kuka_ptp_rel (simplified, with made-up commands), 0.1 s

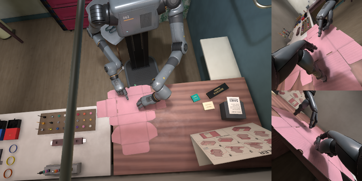R joints -33 25 -22 125 -12 -28 27, 431 -212 812, 38 8 -92, 91 14 39, 0, tips 35 77 94, 29 107 123, 6 40 65, -13 38 60. L joints 37 12 -36 82 60 -77 -45, 547 -62 839, -1 -2 -100, 1 100 -2, 96, tips 17 13 122, 29 -106 123, 6 -107 125, -18 -107 121. Torso joints 673. Base. Camera 825 -101 1858, -35 -2 -94, 22 97 -10

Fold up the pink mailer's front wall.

R: PTP_REL {A1 0.04, A2 -0.38, A3 -0.04, A4 -0.74, A5 -0.22, A6 0.58, A7 -0.09}
